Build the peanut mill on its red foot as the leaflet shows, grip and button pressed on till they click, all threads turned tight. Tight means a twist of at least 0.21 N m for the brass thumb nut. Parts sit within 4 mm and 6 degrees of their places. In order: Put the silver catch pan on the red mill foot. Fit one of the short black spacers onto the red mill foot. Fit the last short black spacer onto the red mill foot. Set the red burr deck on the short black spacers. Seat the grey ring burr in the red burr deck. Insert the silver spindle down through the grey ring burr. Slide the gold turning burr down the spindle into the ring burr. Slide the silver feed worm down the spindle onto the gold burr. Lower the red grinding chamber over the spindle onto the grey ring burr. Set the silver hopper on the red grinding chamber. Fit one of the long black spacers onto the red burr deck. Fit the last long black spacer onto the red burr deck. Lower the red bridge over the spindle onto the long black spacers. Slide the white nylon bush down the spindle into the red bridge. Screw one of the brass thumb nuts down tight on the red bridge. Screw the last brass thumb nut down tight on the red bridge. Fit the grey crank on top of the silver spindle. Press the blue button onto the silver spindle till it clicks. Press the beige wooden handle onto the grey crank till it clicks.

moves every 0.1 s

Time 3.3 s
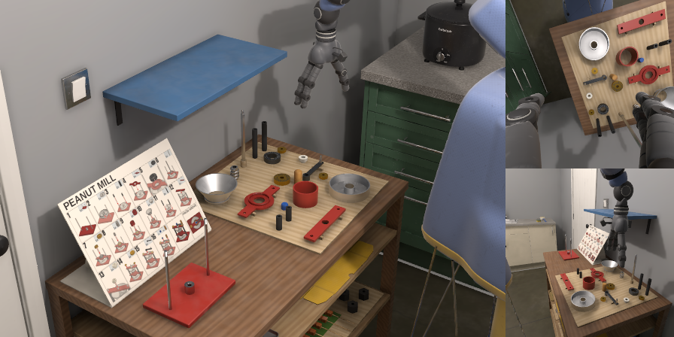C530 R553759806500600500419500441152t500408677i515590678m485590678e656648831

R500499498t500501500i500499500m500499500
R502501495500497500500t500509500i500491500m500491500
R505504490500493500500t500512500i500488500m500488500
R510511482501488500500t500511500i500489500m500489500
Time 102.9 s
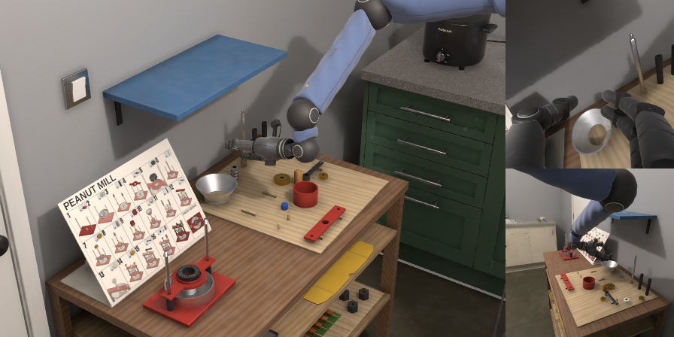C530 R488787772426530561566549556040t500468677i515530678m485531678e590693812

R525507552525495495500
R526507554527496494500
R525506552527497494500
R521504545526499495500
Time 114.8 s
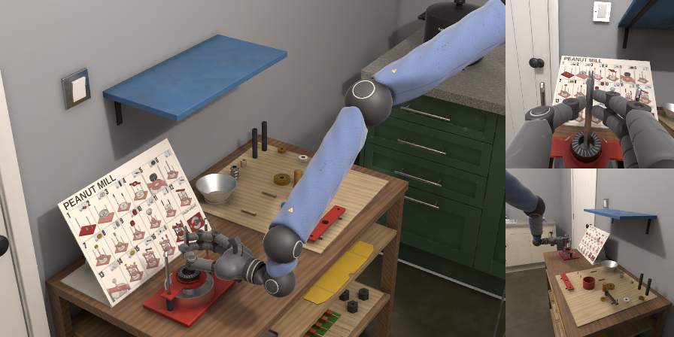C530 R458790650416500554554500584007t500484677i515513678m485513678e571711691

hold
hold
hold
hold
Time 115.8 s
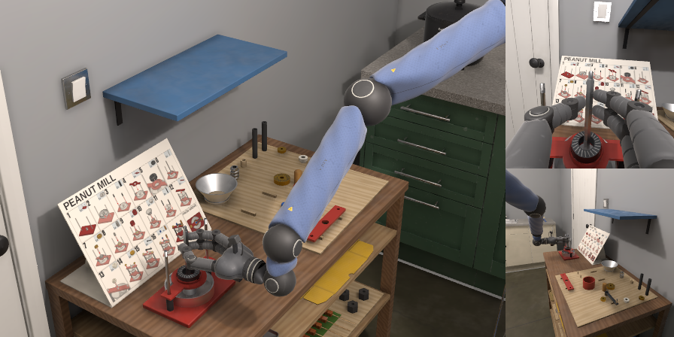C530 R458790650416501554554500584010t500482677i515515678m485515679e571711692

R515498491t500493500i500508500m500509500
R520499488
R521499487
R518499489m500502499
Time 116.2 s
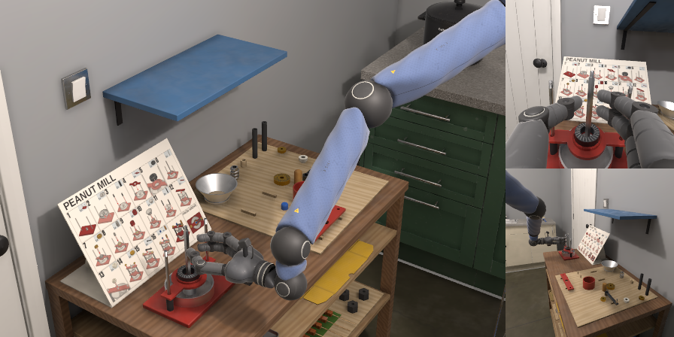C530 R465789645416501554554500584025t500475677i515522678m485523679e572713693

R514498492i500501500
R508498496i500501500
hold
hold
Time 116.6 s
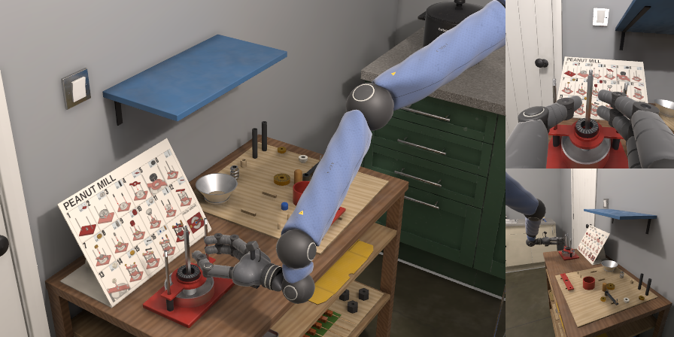C530 R468790643416501554554500584026t500475677i515523678m485523678e573715693

hold
hold
hold
hold
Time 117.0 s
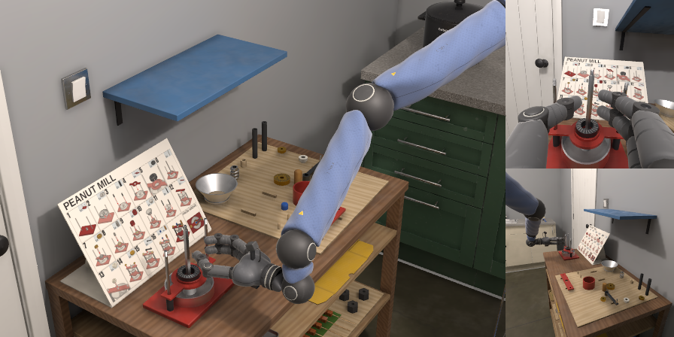C530 R468790643416501554554500584026t500475677i515523678m485523678e573715693

hold
hold
R506497502496500500500t500498499i500502500m500502500
R511496505492500500500t500489499i500511500m500511500
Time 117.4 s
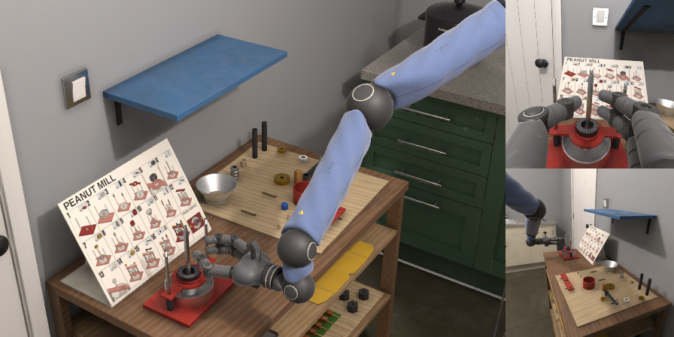C530 R469789643416502554554502584026t500475677i515524678m485524678e572715695

R517495513486501500500t500481500i500519500m500519500
R521494521480502500500t500481500i500519500m500519500
R524493530476504500500i500513500m500513500
R527494536474505500500
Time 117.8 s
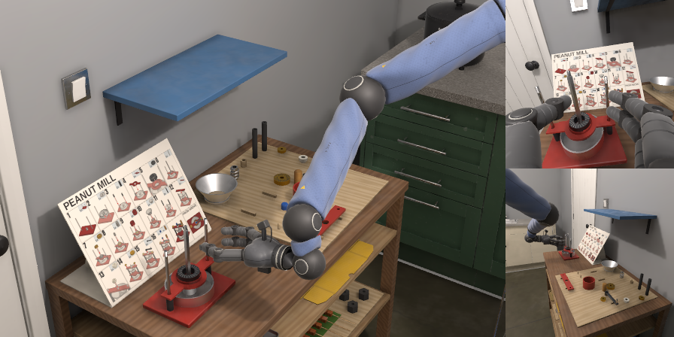C530 R477788652418519554557524579065t500455676i515543678m485543678e572721719

R527496539473507500500
R525498541474508500500
R523500542474510500500
R521501543474512500500
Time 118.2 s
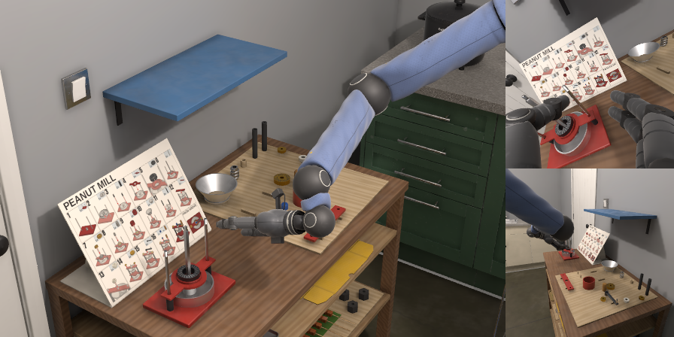C530 R488788670425542551566551555069t500453676i515545678m485545678e582734749

R520503543475513500500
R519504544476514500500e540526547
R517505542477515499500e541525542
R514505541479515500500e543528530
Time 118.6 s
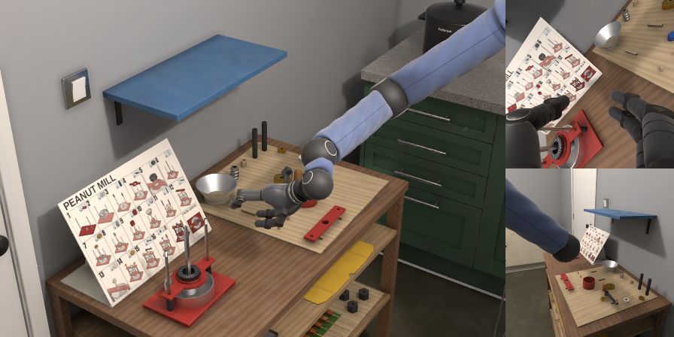C530 R495790689437562546575563518069t500453676i515545678m485545678e600747770

R513507540480515500500e546532519
R513508541480516500500
R514508544480519500500
R514510546480521499500
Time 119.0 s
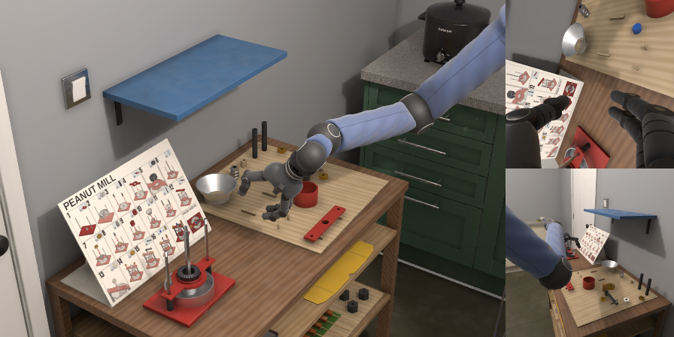C530 R500794708448577538576561478069t500453676i515545678m485545678e623763774

R513512548480522499500
R512513550481523499500
R512513552483525498500
R512513552484526498500
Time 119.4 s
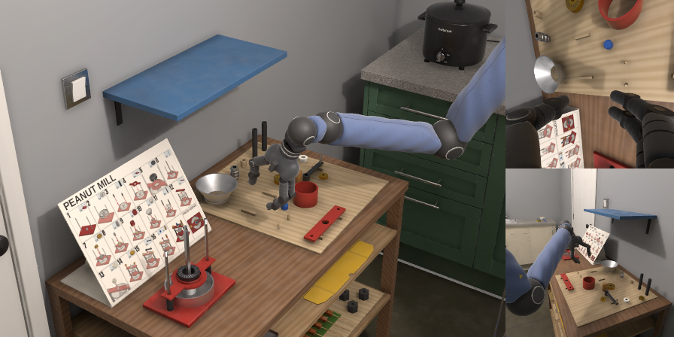C530 R505799731463589527563545436069t500453676i515545678m485545678e644779761

R512514552484526497500
R513515553485527497500
R514515554487528496500
R514514556488529495500
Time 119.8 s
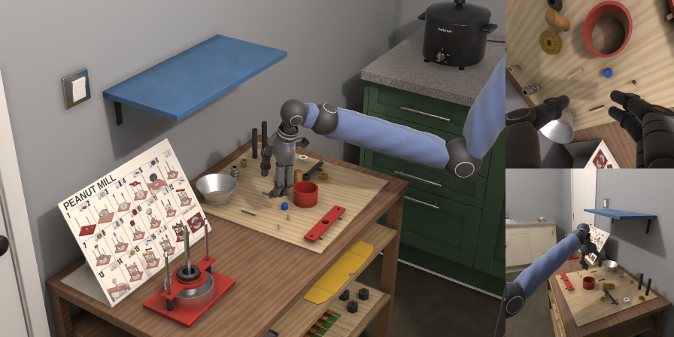C530 R510806756477596516532523408069t500453676i515545678m485545678e649784745

R514514556488529494500
R514513555489529493500
R514512551491528492500
R513510545493525492500
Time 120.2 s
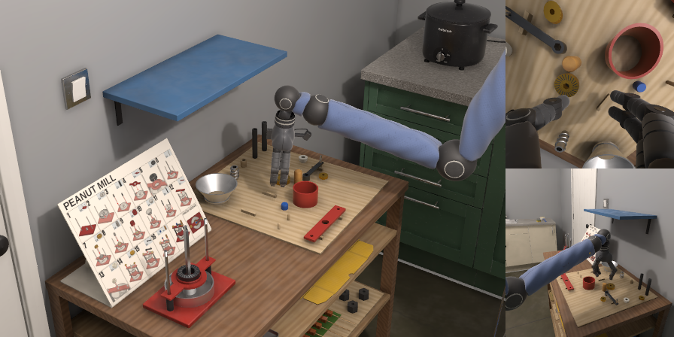C530 R516813780492600504491503400069t500453676i515545678m485545678e643782742

R511508534496520493500
R508506522498513495500
R505504511499506497500
R503501503500502499500
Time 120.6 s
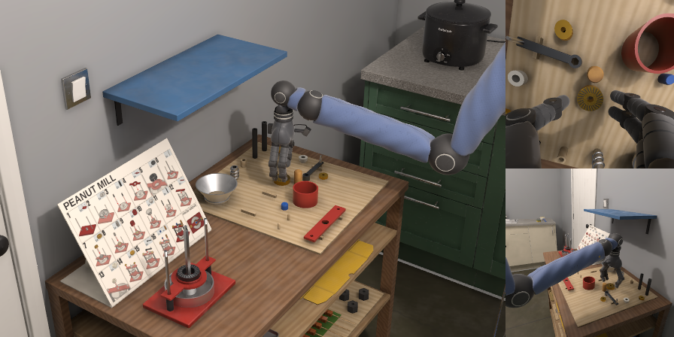C530 R520817792500600499470499405069t500453676i515545678m485545678e640780746

hold
hold
hold
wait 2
R500498499
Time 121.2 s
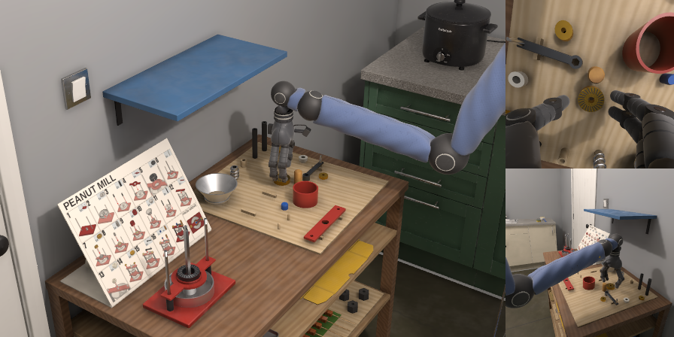C530 R520817792500600500470500405069t500453676i515545678m485545678e640780746

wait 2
R501498500
hold
R501499499
R499506499
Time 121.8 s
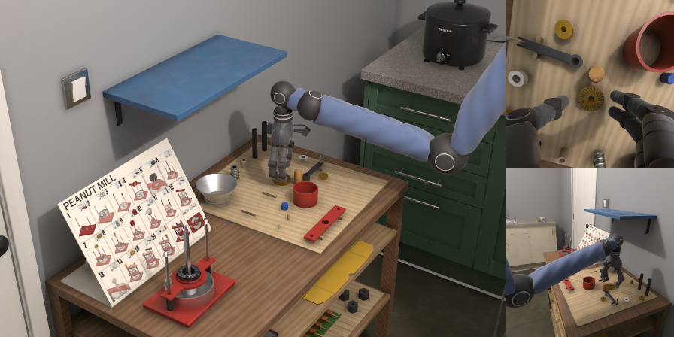C530 R520818792500600500470500405069t500453676i515545678m485545678e640780746

R498512500
R499513500
R501511500
R501506499
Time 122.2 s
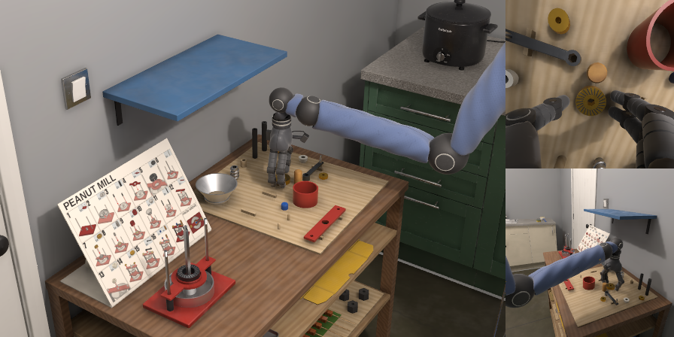C530 R519824792500600500470500405069t500453676i515545678m485545678e640780746

R501501499
hold
Ri500501500
Rt500504500i500496500m500496500
R501499500t500505500i500495500m500495500
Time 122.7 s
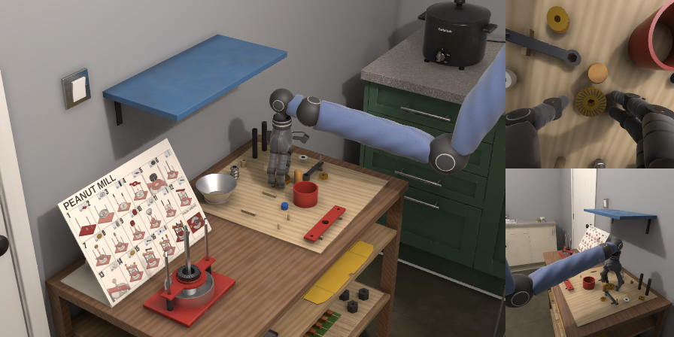C530 R519824792500600500470500405069t500453676i515545678m485544678e640780746

R501497500
Rt500505500i500495500m500495500
Rt500505500i500495500m500496500
Rt500505500i500495500m500496500
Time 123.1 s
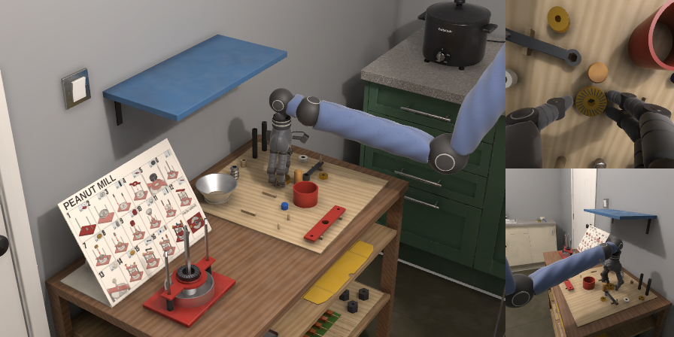C530 R519823792500600500470500405055t500460676i515538678m485538678e640780746

Rt500505500i500495500m500496500
Rt500505500i500495500m500496500
R501498499t500505500i500495500m500496500
Rt500505500i500501500m500496500
Rt500499500i500501500m500496500
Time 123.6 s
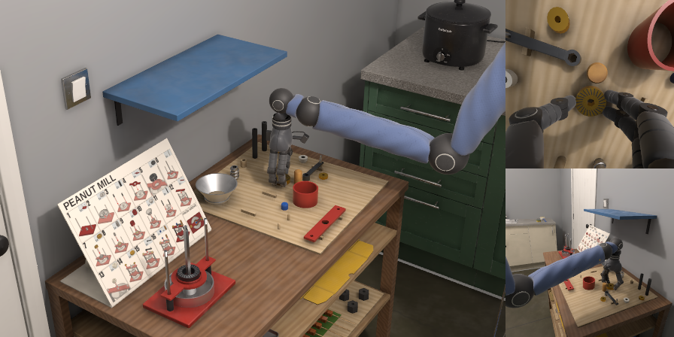C530 R519823792500600500470500405046t500465677i515535678m485534678e640780746

Rt500501500i500498500m500500501
Rt500506498i500493499m500496499
Rt500513497i500489498m500492498
Rt500516496i500488497m500489497
hold
Rt500515496i500487497m500489498
Rm500489497
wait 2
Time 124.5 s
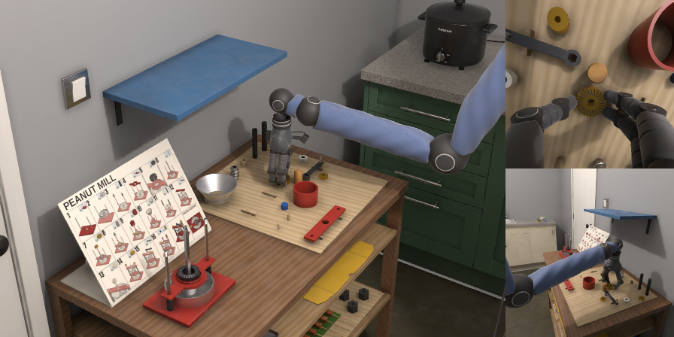C530 R519823792500600500470500405043t500467676i515533678m485532678e640780746

R501490499
R500482497501500501500
R495479487503500505500
R490479475504499508500
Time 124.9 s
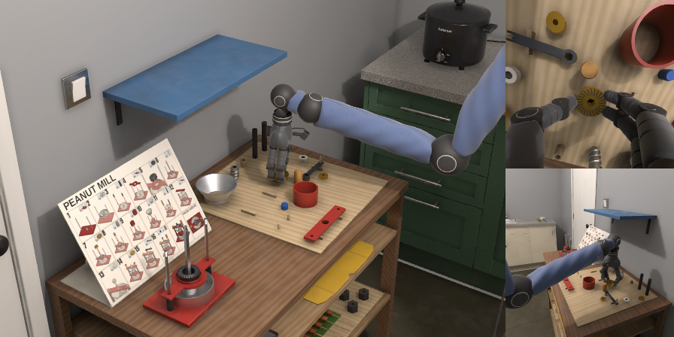C530 R517817788495600503470501405043t500467676i515533678m485532678e641780746

R484477462505497511500
R479475455506495513500
R477475450506495513500
R475474449505494512500
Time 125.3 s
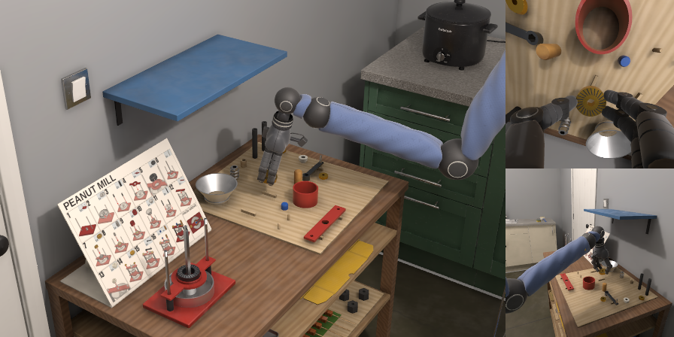C530 R508808771479597510475504403043t500467676i515533678m485532678e646783743

R474474449503494510500
R474475448502494509500
R474474448501494508500
R474473449500494506500
